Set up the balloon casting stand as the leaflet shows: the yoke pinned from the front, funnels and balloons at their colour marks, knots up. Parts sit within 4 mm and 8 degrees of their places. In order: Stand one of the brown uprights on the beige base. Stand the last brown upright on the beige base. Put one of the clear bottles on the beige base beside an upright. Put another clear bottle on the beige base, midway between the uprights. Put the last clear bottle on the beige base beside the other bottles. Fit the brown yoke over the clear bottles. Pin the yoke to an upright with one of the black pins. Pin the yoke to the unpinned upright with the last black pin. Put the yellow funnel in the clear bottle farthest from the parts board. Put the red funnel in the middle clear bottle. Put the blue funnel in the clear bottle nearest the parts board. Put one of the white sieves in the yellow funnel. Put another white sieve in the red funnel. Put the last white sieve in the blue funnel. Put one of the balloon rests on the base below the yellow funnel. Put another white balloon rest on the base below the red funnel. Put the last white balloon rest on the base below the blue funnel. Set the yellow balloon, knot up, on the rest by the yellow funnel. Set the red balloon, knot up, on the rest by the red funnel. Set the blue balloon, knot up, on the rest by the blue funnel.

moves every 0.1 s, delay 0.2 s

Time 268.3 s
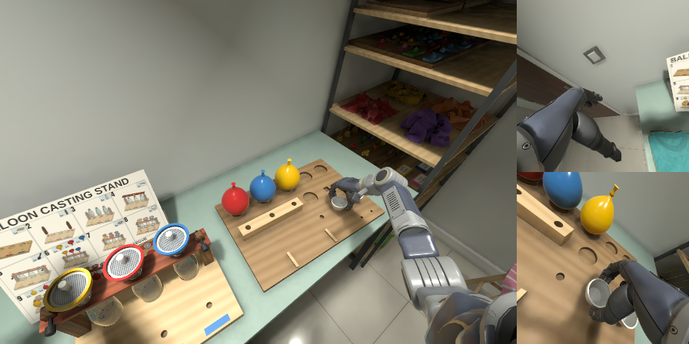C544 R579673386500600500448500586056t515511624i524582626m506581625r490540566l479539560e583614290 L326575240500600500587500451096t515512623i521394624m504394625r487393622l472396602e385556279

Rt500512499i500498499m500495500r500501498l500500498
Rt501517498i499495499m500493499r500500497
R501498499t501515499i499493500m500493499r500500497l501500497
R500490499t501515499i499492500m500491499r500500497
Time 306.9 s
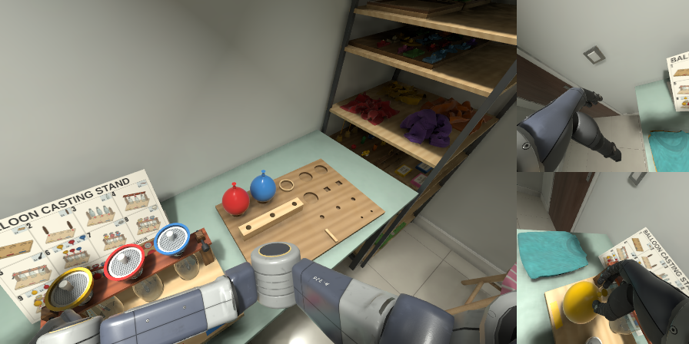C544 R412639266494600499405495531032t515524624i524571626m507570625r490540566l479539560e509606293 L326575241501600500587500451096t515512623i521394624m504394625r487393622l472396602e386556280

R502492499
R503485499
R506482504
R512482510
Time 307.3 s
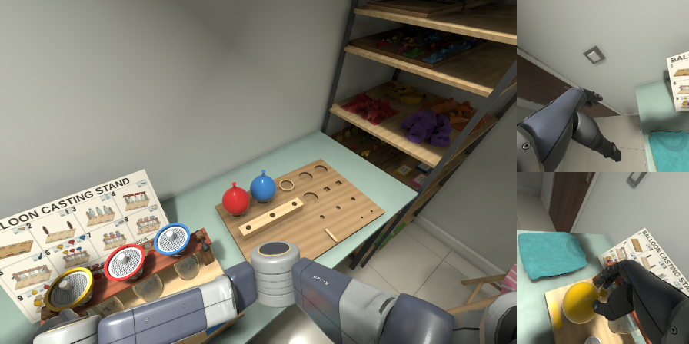C544 R412635266494600499405495531032t515524624i524571626m507570625r490540566l479539560e509605293 L326575241501600500587500451096t515512623i521394624m504394625r487393622l472396602e386556280

R521483520500501500500
R529483528500502500500e523501518
R534483533
R536483535500501499500
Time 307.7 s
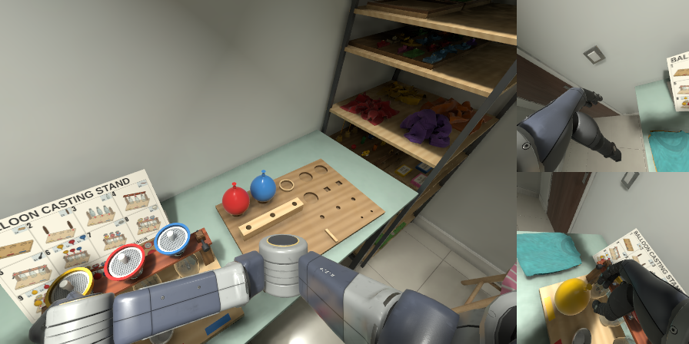C544 R420628275494600500406494533032t515524624i524571626m507570625r490540566l479539560e515605299 L327575241501600500587500451096t515512623i521394624m504394625r487393622l472396602e386556280

R536484535500502499500
R536484536500502499500
R536485537500502498500
R535485537500502498500e529497512
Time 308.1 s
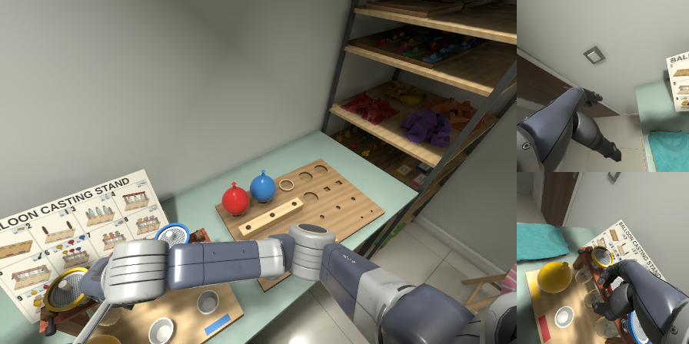C544 R435620290494600500406495535032t515524624i524571626m507570625r490540566l479539560e529607305 L326575240501600500587500451096t515512623i521394624m504394625r487393622l472396602e386556280

R534487538500502499500e530496510
R533489540500503499500e529498507
R531492542e527498505
R529496544500502499500
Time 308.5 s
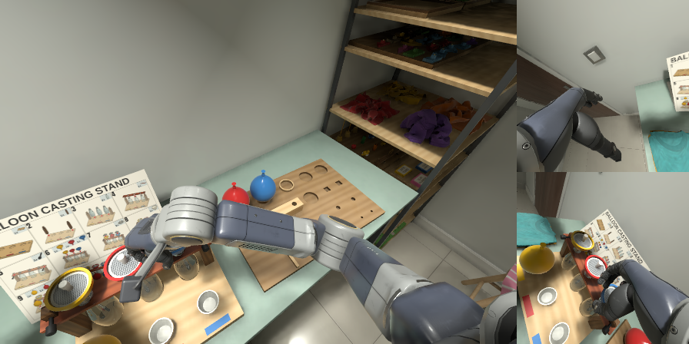C544 R450615308496600500408496539032t515524624i524571626m507570625r490540566l479539560e542606308 L326575240501600500587500451096t515512623i521394624m504394625r487393622l472396602e386556280

R525501546500503499500
R522506546500503499500
R520510547501502499500
R519512547501502499500
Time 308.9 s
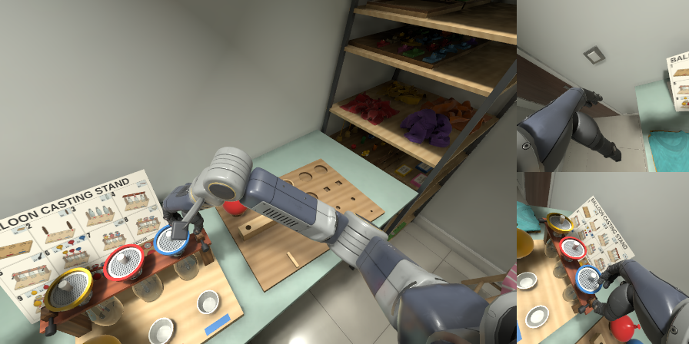C544 R461616328497600499409498542032t515524624i524571626m507570625r490540566l479539560e552606309 L326575240501600500587500451096t515512623i521394624m504394625r487393622l472396602e385556279

R518514547500502499500
R518515547500503499500e508494504
R517515547
R517515547501502500500
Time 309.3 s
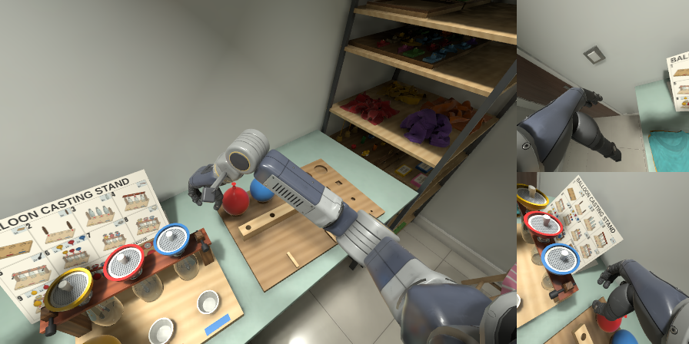C544 R469622349499600499411499545032t515524624i524571626m507570625r490540566l479539560e557605310 L326575240501600500587500451096t515512623i521394624m504394625r487393622l472396602e385556279

R516516546501502500500
R516517545501502500500
R514515539501502500500
R511512532
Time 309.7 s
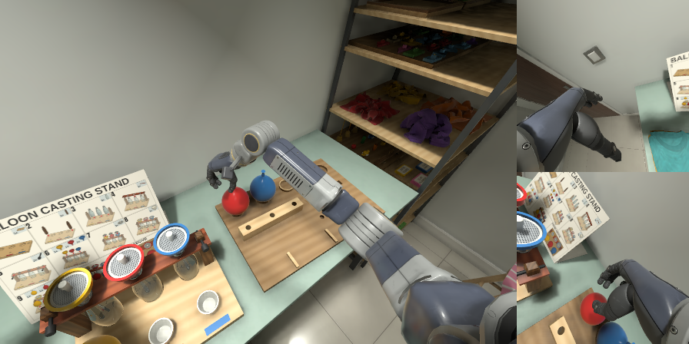C544 R476629370499600499412500547032t515524624i524571626m507570625r490540566l479539560e556601312 L326575240500600500587500451096t515512623i521394624m504394625r487393622l472396602e385556279

R508509523501501500500
R506508515
R504507509
R503506504
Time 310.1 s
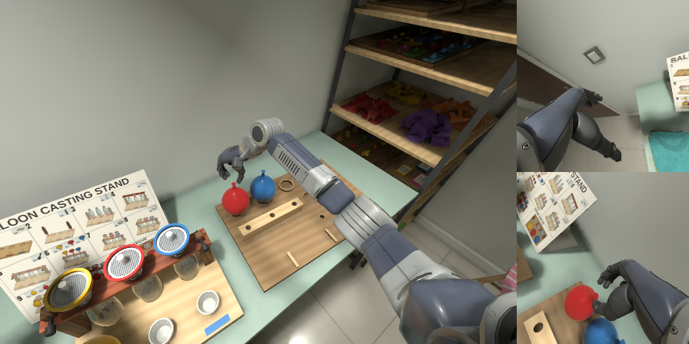C544 R479634381500600500412500548032t515524624i524571626m507570625r490540566l479539560e553598314 L326575240500600500587500451096t515512623i521394624m504394625r487393622l472396602e385556279

R502505500
R501504499
R501502499
hold
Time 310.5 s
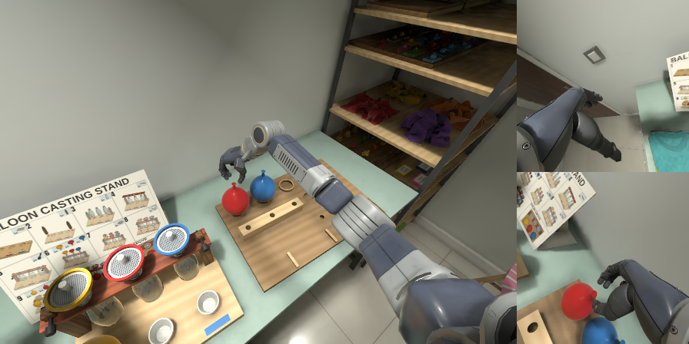C544 R480637383500600500413500549032t515524624i524571626m507570625r490540566l479539560e553599313 L326575240501600500587500451096t515512623i521394624m504394625r487393622l472396602e385556279

hold
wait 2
R501508499
R500516499501500500500
R500518499e499503498
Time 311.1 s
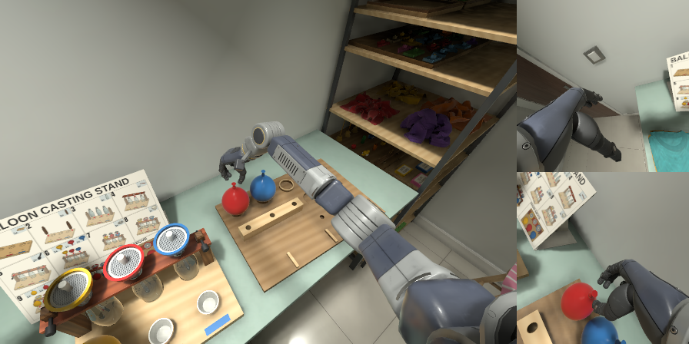C544 R480637383500600500413500548032t515524624i524571626m507570625r490540566l479539560e552599313 L326575240501600500587500451096t515512623i521394624m504394625r487393622l472396602e385556279

R501515499
R502508500
R501502499500500500500
hold
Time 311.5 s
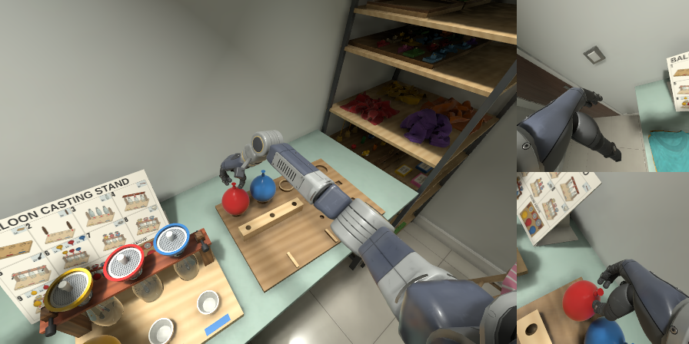C544 R479645383500600501413500548032t515524624i524571626m507570625r490540566l479539560e552601312 L326575240501600500587500451096t515512623i521394624m504394625r487393622l472396602e385556279

hold
Rt500503500i500495500m500496500
Rt500504500i500494500
Ri500494500m500496500
Rt500503500i500494499m500496500
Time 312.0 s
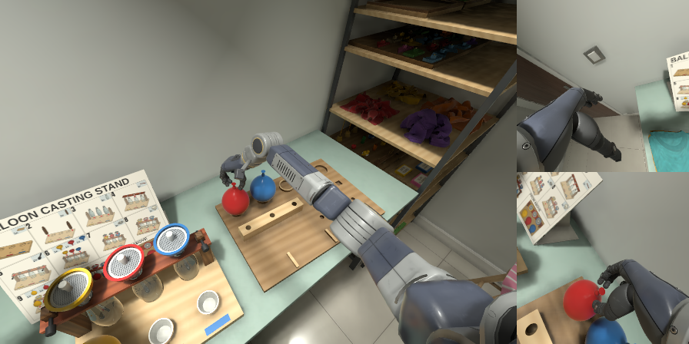C544 R479645383500600501413500548028t515525624i524568626m507568625r490540566l479539560e552601312 L326575240501600500587500451096t515512623i521394624m504394625r487393622l472396602e385556279

Rt500503500i500494499m500496500
Rt500503500i500495500m500496500
Rt500504500m500496500
Ri500496500m500496500
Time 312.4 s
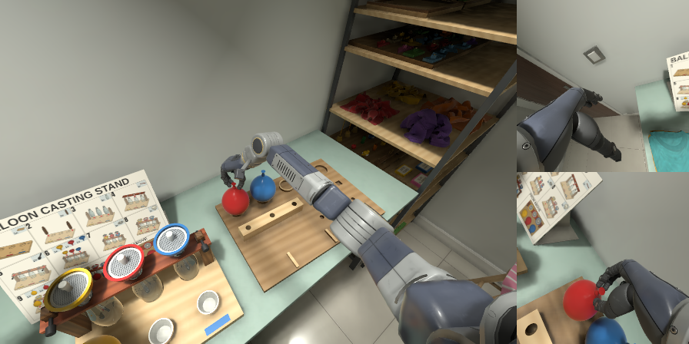C544 R479645383500600501413500548018t515529624i524560625m507563625r490540566l479539560e552601312 L326575240501600500587500451096t515512623i521394624m504394625r487393622l472396602e385556279

Rt499504500i500495500m500495500
Rt499504500i500495500m500495500
Rt500504500i500495500m500495500
Rt500499500i500499500m500495500
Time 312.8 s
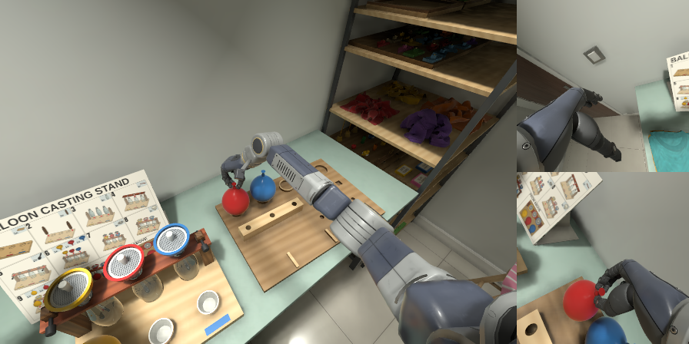C544 R479645383500600501413500548008t515533624i524556626m507558625r490540566l479539560e552601312 L326575240501600500587500451096t515512623i521394624m504394625r487393622l472396602e385556279

Rm500497500
Rt501506499i499497499m499499499
Rt501512497i499495498m499499498r500500497l500500497
Rt501509498l501500497
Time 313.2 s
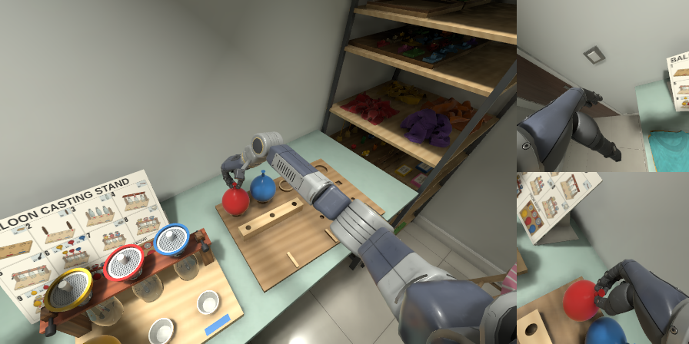C544 R479645383500600501413500548007t515533624i524554626m507554626r490540566l479539560e552601312 L326575240501600500587500451096t515512623i521394624m504394625r487393622l472396602e385556279

R501498498t501508498i498494498m500498499r500500497
R501490497t501507498r500500497l501501497
R502481495m500497499
R503474485t501508498i499493498r500500497l500500498
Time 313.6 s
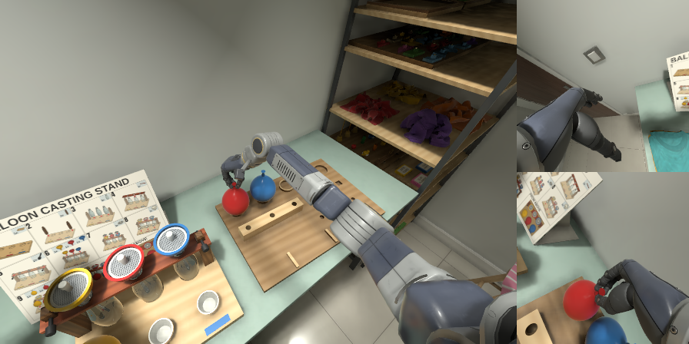C544 R479645383500600501413500548003t515536624i524554626m506554625r490540562l479539557e552601312 L326575240501600500587500451096t515512623i521394624m504394625r487393622l472396602e385556279

R503471473r500501497l500500498
R504468463t502510497i498493497m500497499l500500498
R504466458501500501500t502511496i498493497r500501498l500501498
R504466456502500502500r500501498e517507492
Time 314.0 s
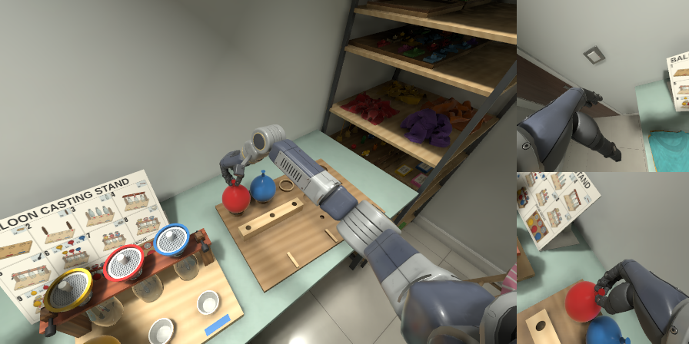C544 R480633375500600501413499549003t514536624i525553626m506554625r490541559l479540553e558603310 L326575240501600500587500451096t515512623i521394624m504394625r487393622l472396602e385556279

R505467455503499502500i498492497l500501499e516507492
R505468454504499503500e513508492
R505470453504500504500m500496498r499501499l500501499e510508491
R505472452504500504500e508507492
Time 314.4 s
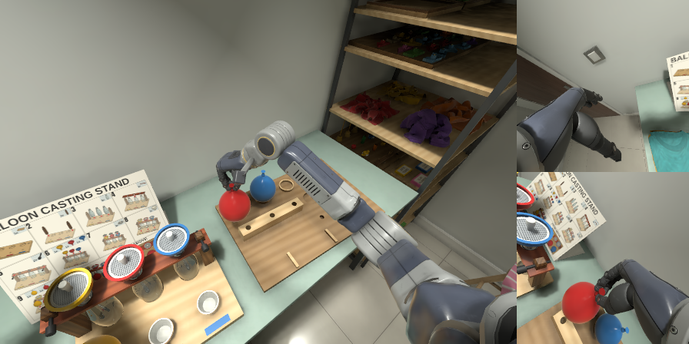C544 R481619356497600506412494548002t514537624i524554626m506554625r490542557l478541552e566607306 L326575240501600500587500451096t515512623i521394624m504394625r487393622l472396602e385556279

R504475451503499504500
R502480448502499503500
R499486447501500502500
R493494447499500502500
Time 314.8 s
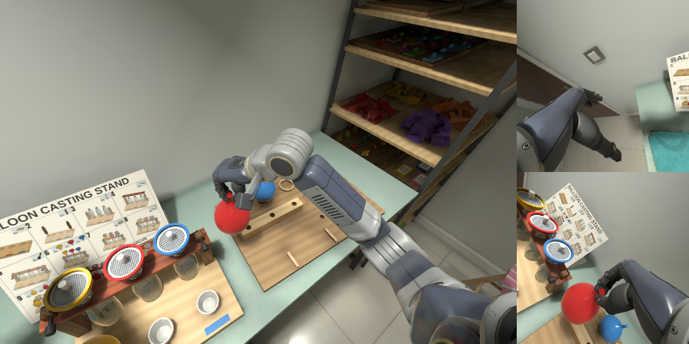C544 R482607336490599513413485547002t514537624i524553626m506554625r490542556l478542551e568610303 L326575240501600500587500451096t515512623i521394624m504394625r487393622l472396602e385556279

R487500448497499501500
R479506451496499499500
R473511455495499498500e472497507
R468516461495499496500
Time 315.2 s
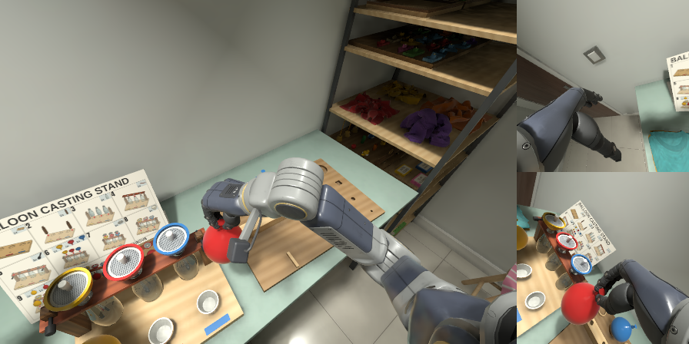C544 R478605313488599511413484547002t514537624i524553626m506554625r490542556l478542551e561613302 L326575240500600500587500451096t515512623i521394624m504394625r487393622l472396602e385556280

R464519466495500495500
R462521469495500495500t503510497r500501500
R461523472496499496500
R461524475498499497500
